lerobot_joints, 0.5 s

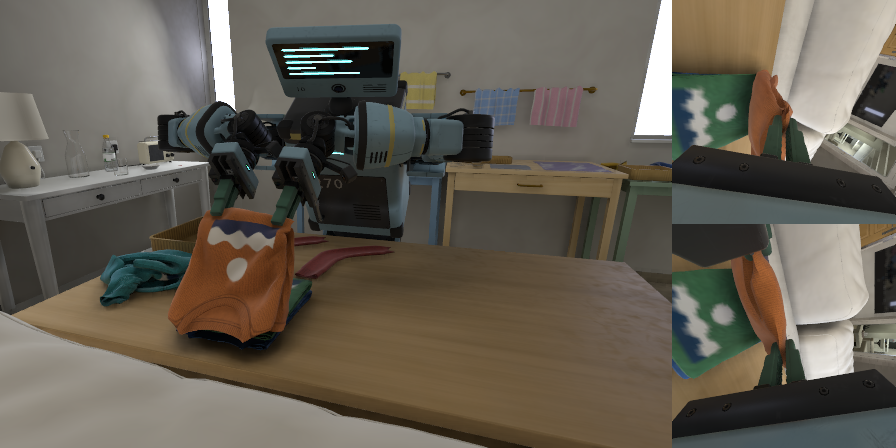R joints 132 26 -91 98 50 -71 -13, 674 -71 191, 77 10 -64, 64 -1 77, 7. L joints 131 22 -91 94 49 -74 -12, 680 50 185, 76 -6 -65, 65 1 76, 7. Torso joints 297. Base. Camera 1244 322 354, -92 -28 -27, -29 96 0
{"right_j1.pos": 131.6, "right_j2.pos": 26.4, "right_j3.pos": -91.0, "right_j4.pos": 98.1, "right_j5.pos": 49.8, "right_j6.pos": -71.5, "right_j7.pos": -12.7, "right_grip.pos": 6, "left_j1.pos": 131.0, "left_j2.pos": 21.6, "left_j3.pos": -90.9, "left_j4.pos": 93.9, "left_j5.pos": 49.2, "left_j6.pos": -74.0, "left_j7.pos": -12.2, "left_grip.pos": 7, "t1.pos": 297.2, "forward.pos": 0.0, "left.pos": 0.0, "turn_left.pos": 0.0}

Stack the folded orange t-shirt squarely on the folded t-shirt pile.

{"right_j1.pos": 130.2, "right_j2.pos": 27.7, "right_j3.pos": -91.6, "right_j4.pos": 102.5, "right_j5.pos": 47.4, "right_j6.pos": -72.9, "right_j7.pos": -9.5, "right_grip.pos": 5, "left_j1.pos": 129.6, "left_j2.pos": 22.8, "left_j3.pos": -91.6, "left_j4.pos": 98.3, "left_j5.pos": 47.0, "left_j6.pos": -75.5, "left_j7.pos": -9.1, "left_grip.pos": 5, "t1.pos": 297.1, "forward.pos": -0.1, "left.pos": 0.1, "turn_left.pos": 0.0}
